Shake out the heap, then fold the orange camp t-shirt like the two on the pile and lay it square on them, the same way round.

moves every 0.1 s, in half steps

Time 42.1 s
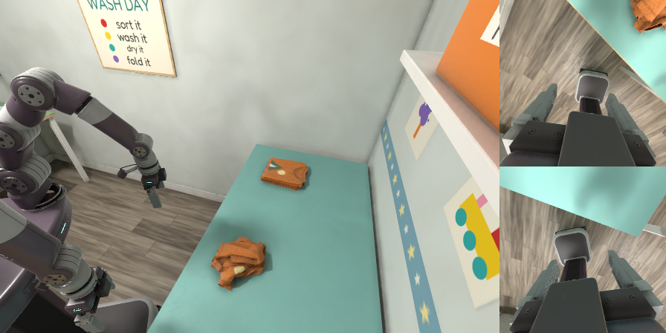C539 R403676311500600500519500402094e380553304 L417662403501600500518500402094e370555394

R498498500 L498498500
B501502499
B504507495
B509514490
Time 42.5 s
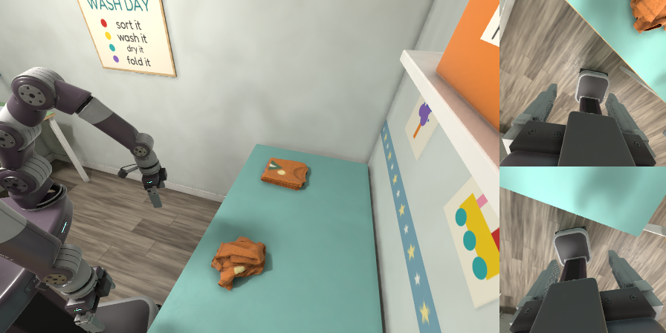C539 R404676311500600500518500402094e380553305 L418662403501600500518500402094e370555395

B513522485
B517530481
B522536476
B526541472
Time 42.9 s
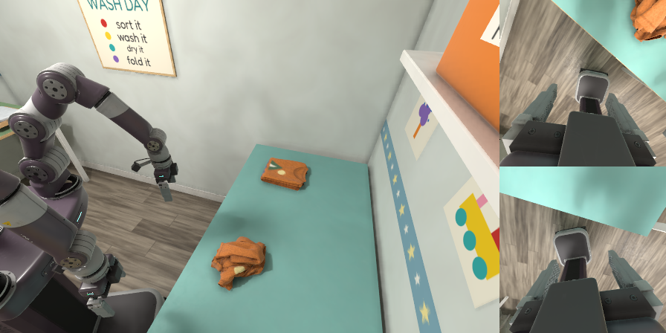C539 R407676321500600500512500401094e383553314 L428662412501600500512500401094e378555405

B529547468
B531551465
B534555463
B537559460
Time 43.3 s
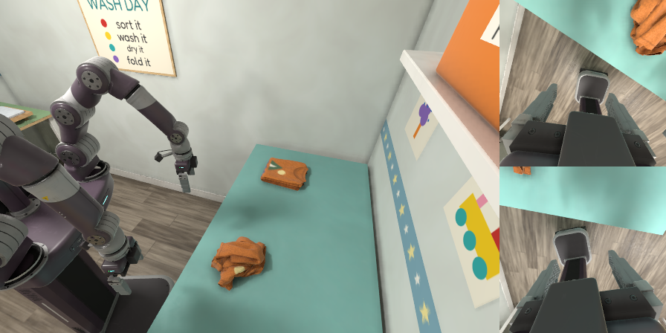C539 R415676336500600500502500400094e390553331 L444662424501600500501500400094e394555421

B538561459
B540563457
B540562458
B539562458
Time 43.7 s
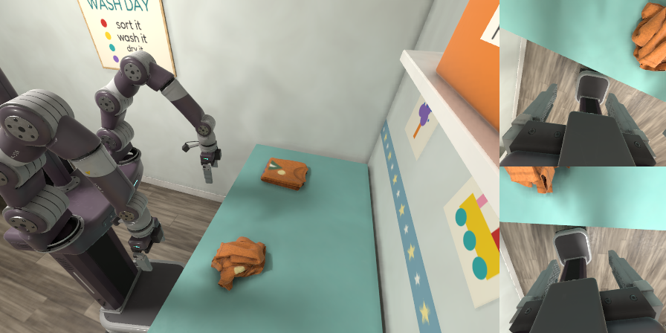C539 R427676353500600500489500401094e401553350 L467662437500600500489500401094e416555440

B538561458
B536558460
B535556462
B532552465
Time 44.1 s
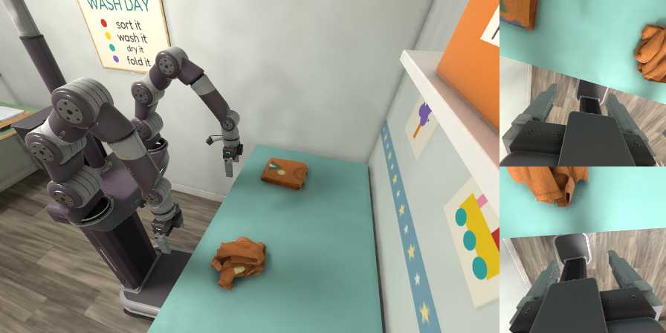C539 R438676367500600500478500402094e413553368 L488662446500600500478500403094e438555455

B530548468
B526541472
B522535476
B517529480
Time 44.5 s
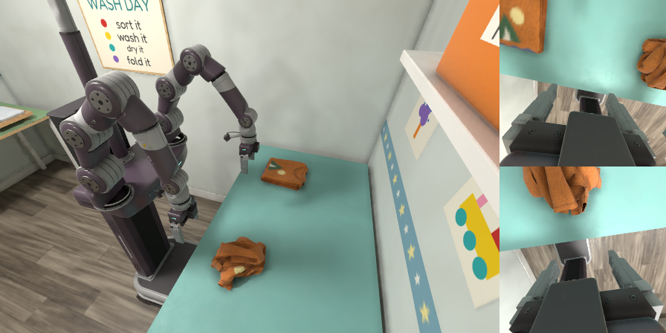C539 R447676375500600500471500404094e423553379 L502662450500600500471500404094e455555464

B513522485
B509515490
B505508495
hold
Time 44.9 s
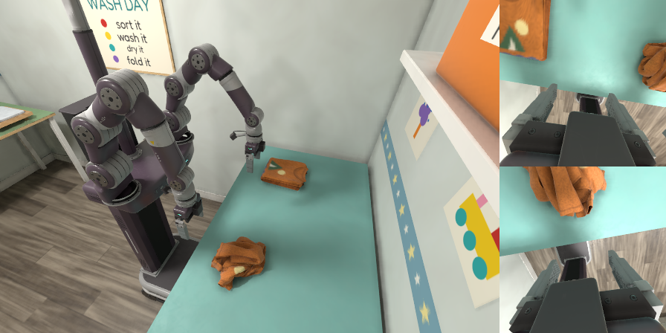C539 R451676378500600500468500405094e427553383 L508662452500600500468500405094e462554467

hold
hold
hold
hold
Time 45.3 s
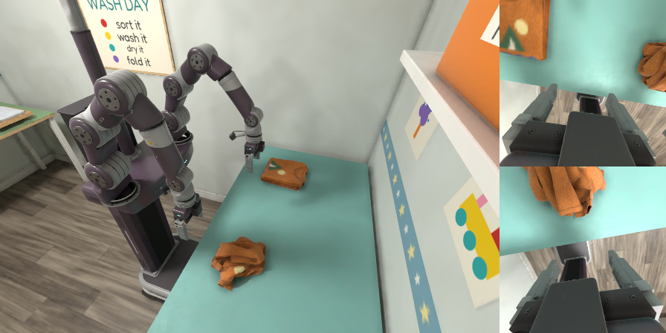C539 R451676378500600500468500405094e427553383 L508662451500600500468500405094e462555467

R513508500
R527516498
R542526495
R556532493
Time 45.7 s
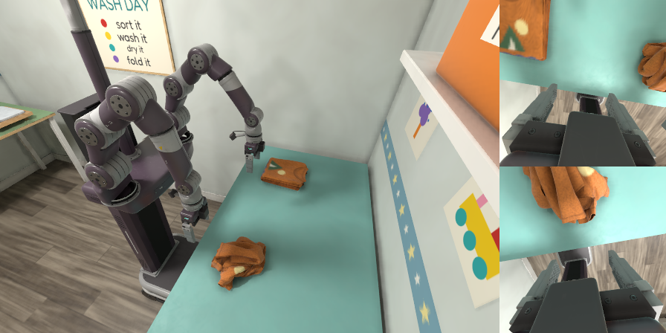C539 R458680377499600500468500405094e432556383 L508662451501600500468500405094e462555467

R565540492
R568542491
R567540492
R561534493
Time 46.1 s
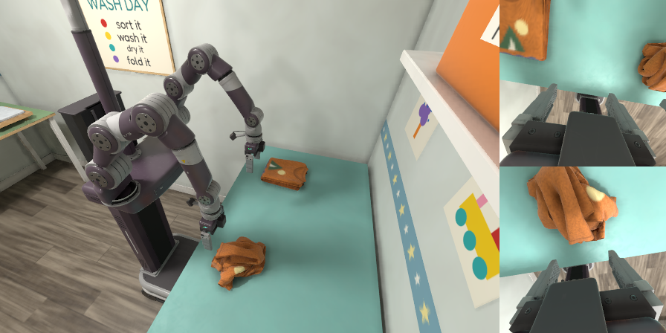C539 R470688375499600500468500405094e444566381 L508662451501600500468500405094e462555467

R549528495
R537520497
R520510498
hold
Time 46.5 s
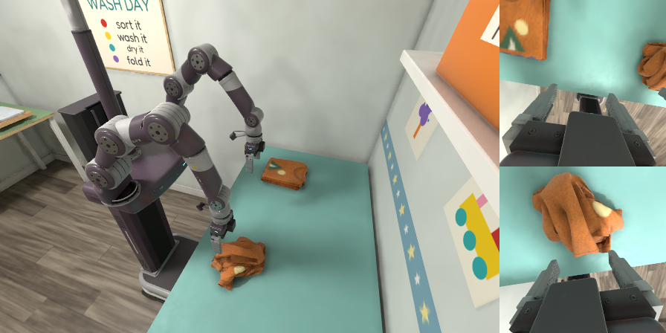C539 R478693375499600500468500405094e449572380 L508662451500600500468500405094e462555467

hold
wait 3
R498498501
hold
hold
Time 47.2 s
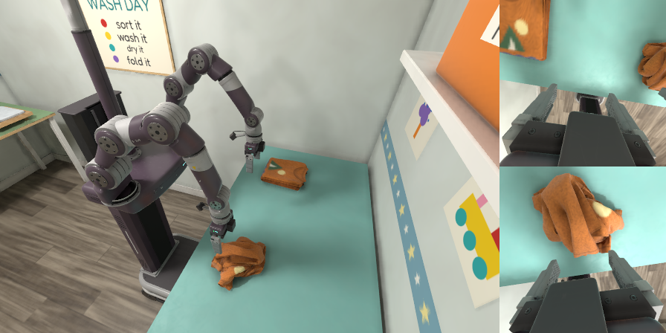C539 R478693375500600500468500405094e449572380 L508662451500600500468500405094e462555467

R493498490500500500493
R488500476500500500479
R485504465
R483510459500500500484
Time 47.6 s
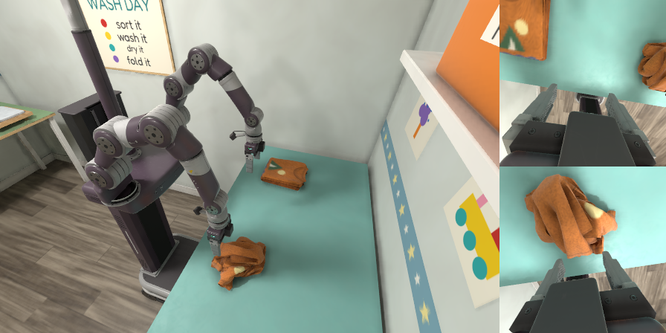C539 R476694369500600500468500405059e449572377 L508662451500600500468500405094e462555467

R483516459
R486520461500498500485
R487524466
R487526473497500499492
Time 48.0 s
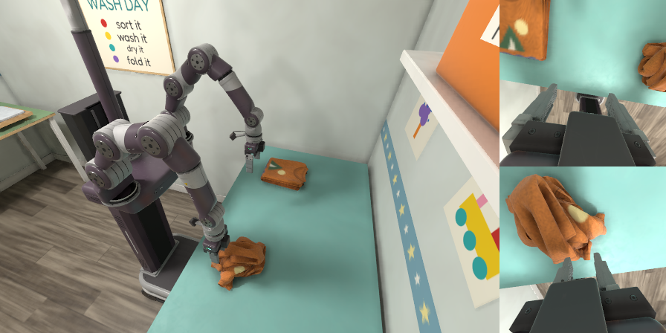C539 R474699362500600501469501405033e449575371 L508662451500600500468500405094e462555467

R492524482
R494520489
R496512495500500500500
hold
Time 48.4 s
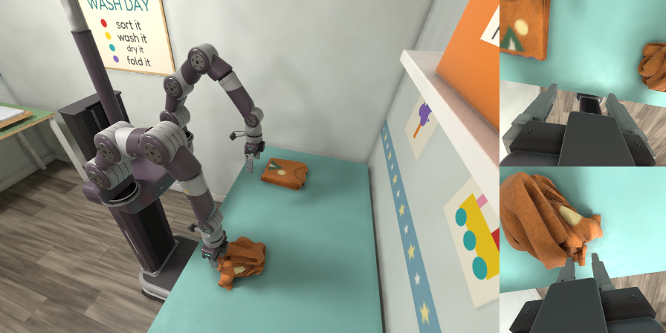C539 R473702359500600500469500405033e450579368 L508662451500600500468500405094e462555467

hold
hold
R498504501
R498510501
R498518501
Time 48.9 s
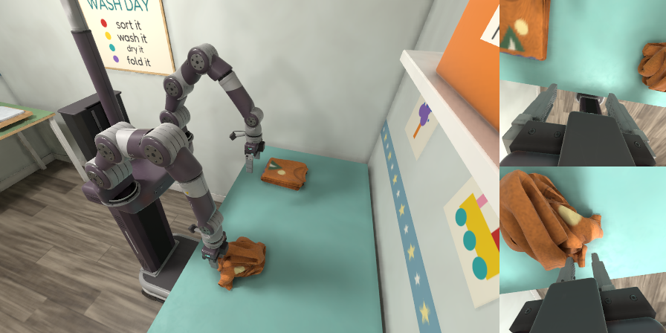C539 R473704359500600500469500405033e451580368 L508662451500600500468500405094e462555467

R498522501
R498524501
R496524501
R498520501
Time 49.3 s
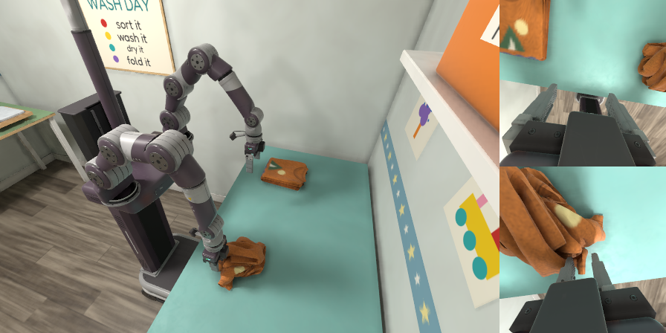C539 R472709359500600500469500405033e453584367 L508662451500600500468500405094e462555467

R498514501
R498506501
R498502501
hold
hold
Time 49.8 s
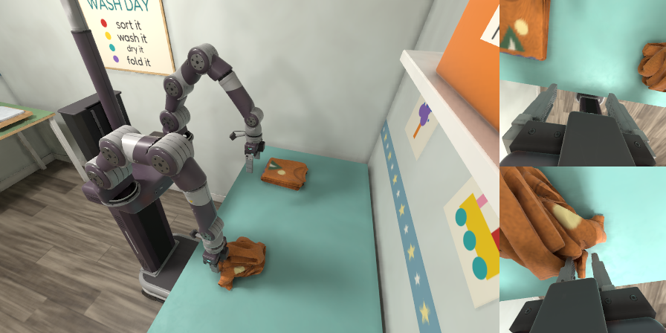C539 R473711359500600500469500405033e453586367 L508662451500600500468500405094e462555467

hold
R498498501500500500466
hold
hold
hold
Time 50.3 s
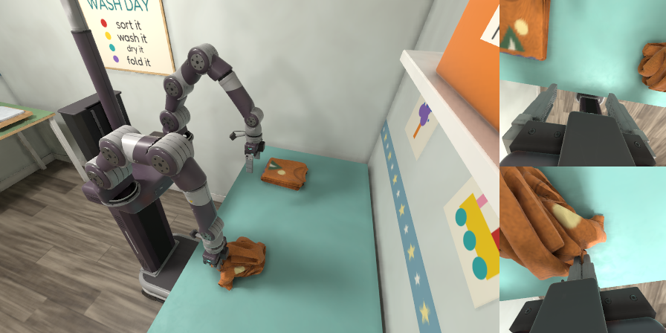C539 R473711359500600500469500405006e453586367 L508662451500600500468500405094e462555467

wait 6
R495488497
R491478490
R486468483500502500500
R483464478
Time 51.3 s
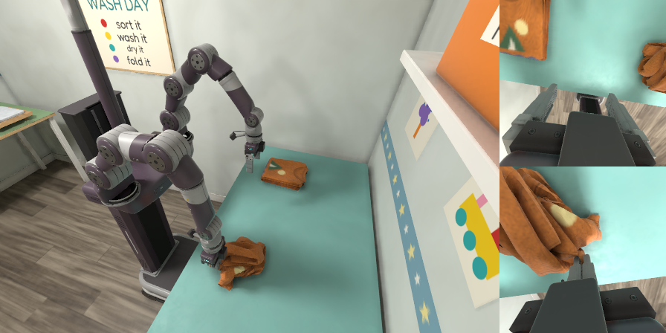C539 R471707357500600500468500405006e451583366 L508662451500600500468500405094e462555467

R476466472
R475470466
R474476464
R476480464
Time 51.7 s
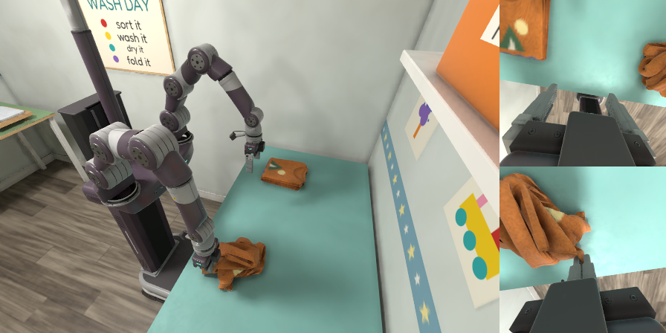C539 R467702352500600500468500405006e446577362 L508662451500600500468500405094e462555467

R478486469
R482490476
R488494487
R494498495
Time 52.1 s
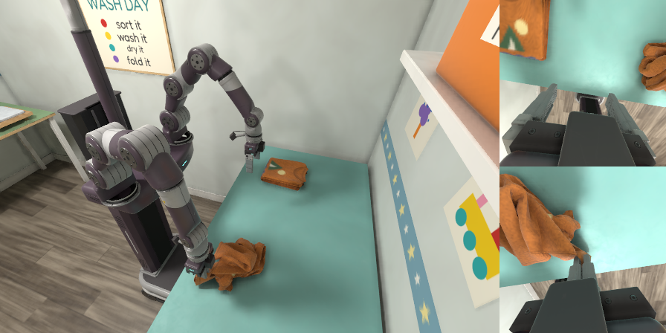C539 R463699345500600500468500405006e443576358 L508662451500600500468500405094e462555467

hold
hold
hold
hold
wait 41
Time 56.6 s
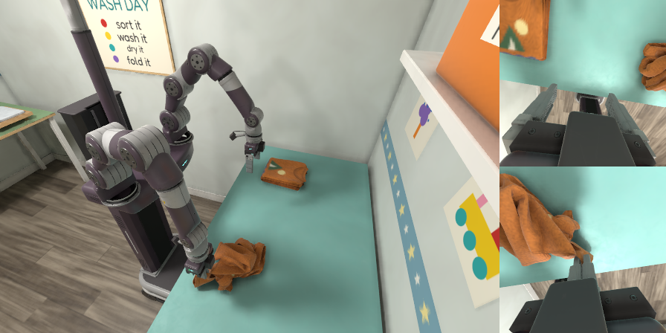C539 R463699345500600500468500405004e443576358 L508662451500600500468500405094e462555467

hold
hold
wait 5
R504482505499500496500 L497498503499504496500
R511464509498500492500 L495496504496508493500
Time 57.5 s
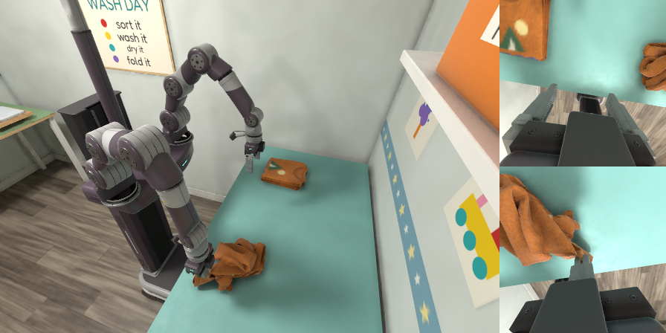C539 R464698345501600500468500405002e442575359 L508662451501600500467500406094e462554467

R517444515497500490500 L492494507494512489500
R521432521496500489500 L492492507491516486500
R526420523495498485500 L490492507491518484500
R529416525495498483500 L490492507490518482500
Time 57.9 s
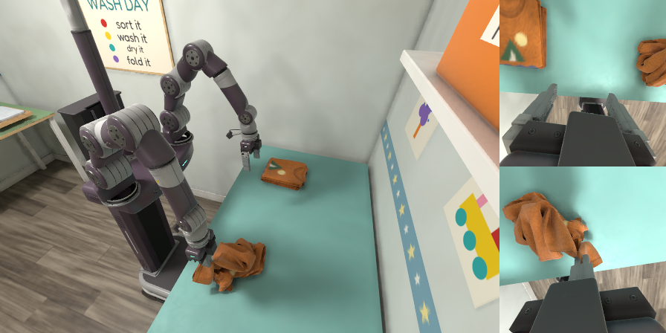C539 R468685349510599496468500405002e436564366 L507661452510599494457499410094e457552470

R531412524495500485500 L489492506490520482500
R531412524495500485500 L489492504490520482500
R529412526495500483500 L489490504490520482500
R530412528494498481500 L489488504490520482500
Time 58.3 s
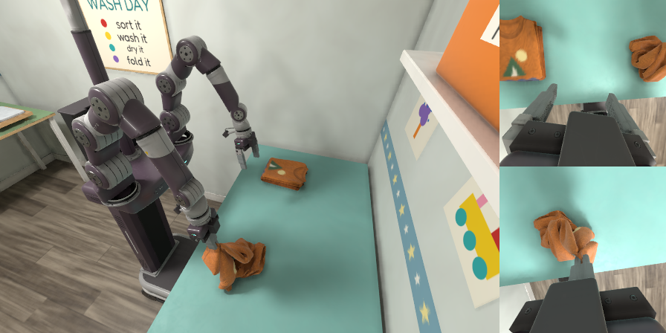C539 R474669353520598493468499405002e426553375 L505660453520597486446499416094e451549473

R530412528495494477500 L486488502489520485500
R532410528495490472500 L485488500488518487500
R532408530495490470500 L485488500486518488500
R534408529493490471500 L485488500486518488500e467508517
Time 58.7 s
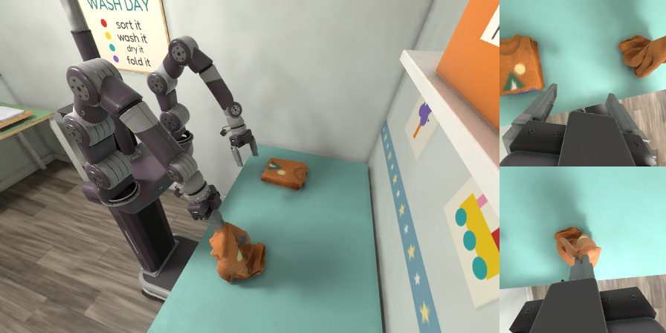C539 R481649360539591489473500404002e413546383 L502657453529592473434499425094e443551477

R535408531493490471500e464490518 L487486500488518487500e471506515
R533410532495488470500e445482524 L487486500488518487500e473506513
R531408532495488470500 L487486500488520487500e483502512
R527408531495490470500 L485486500486518488500e491496511
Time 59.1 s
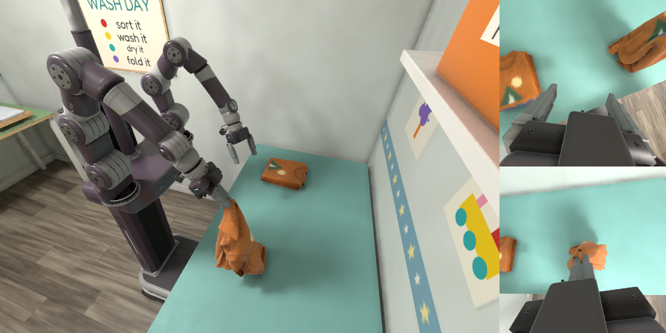C539 R488630366558581489480500402002e401542388 L500655453533586461424499435094e437552480

R527406531495490470500e447490519 L484484501486520488500e495496510
R524408530495490470500e452490515 L483486499484520488500e497500511
R524408530495492470500e456492512 L482484497481522487500e504500513
R522412529497492471500e459496511 L480482496477524488500e513502515
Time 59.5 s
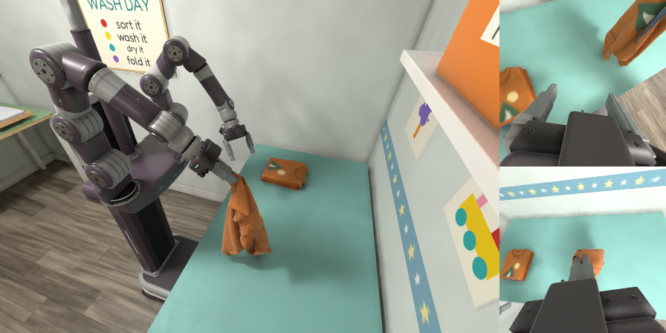C539 R494611371574566490486500401002e391540392 L496652453533578446415499447094e437551482

R519410528498492473500e461500508 L477480495477524488500e518502517
R519408526498492473500e463502508 L477482493478524490500e524502518
R516412524498492473500e466502506 L477484493478524490500e529502518
R514420523497494476500e472502505 L479484492481522491500e533500519
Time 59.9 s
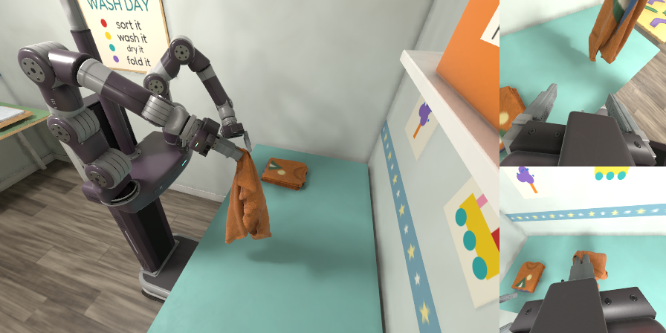C539 R498594376586551493491500400002e384540393 L492648452528565429407499462094e441551486

R510436518498494482500 L484488495486514494500e542492520
R506452513500496485500 L491492497491508497500e548486519
R502472506 L495498497496504499500e535490512
R501488502
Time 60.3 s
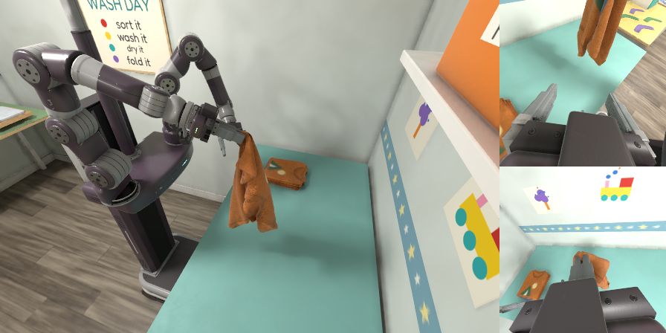C539 R499584379590542494494500400002e381540393 L490646452525559423405500469094e448549489

hold
hold
hold
hold
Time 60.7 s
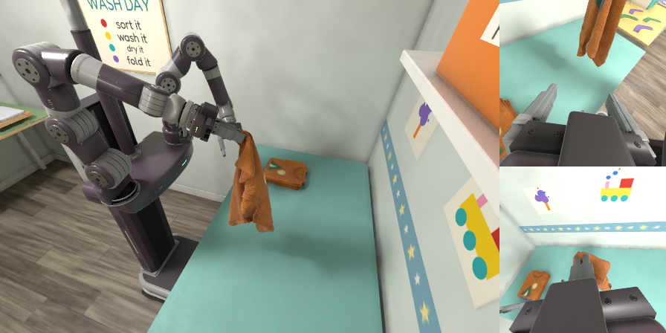C539 R499584379590542494494500400002e381540393 L490646451524559423405499469094e449549489

hold
hold
R500514500499498498500
R501530502
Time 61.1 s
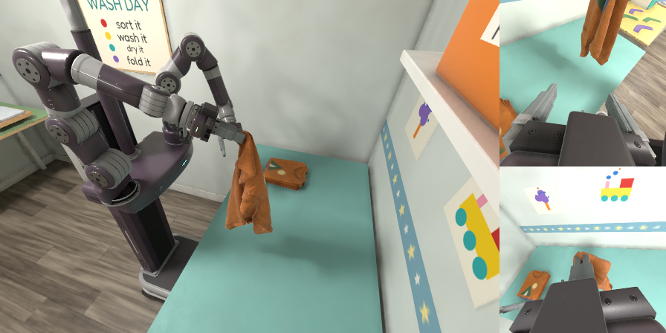C539 R499585379590542495494500400002e381540393 L490646451524559423405499469094e449549489

R500536500499500496500
R499538498
R499538496
R499540496
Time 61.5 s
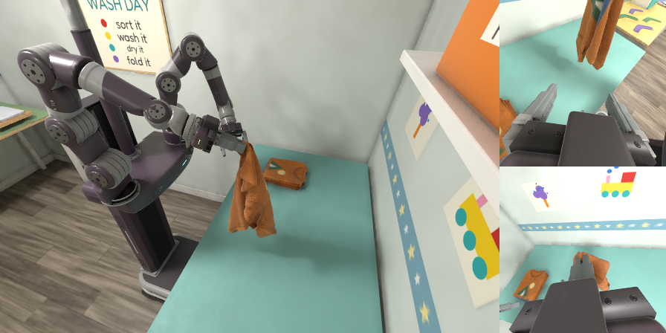C539 R499593379591542495495500400002e384541393 L490646451524559423405499469094e449549489

R499532498500502500500
R499508498
R498480501
R496464501
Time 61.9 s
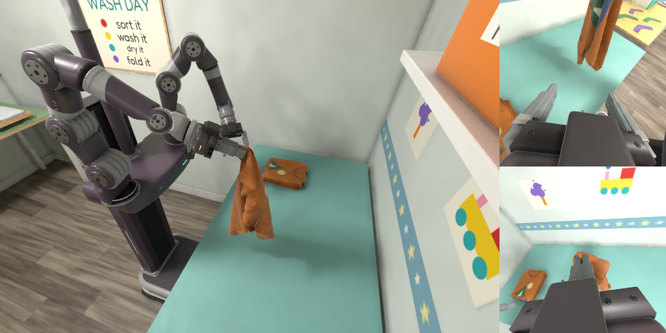C539 R500597379590542494494500400002e386541393 L490647451524559423405499469094e449549489

R496462501
R498462501500498500500
R499462503
R498464501
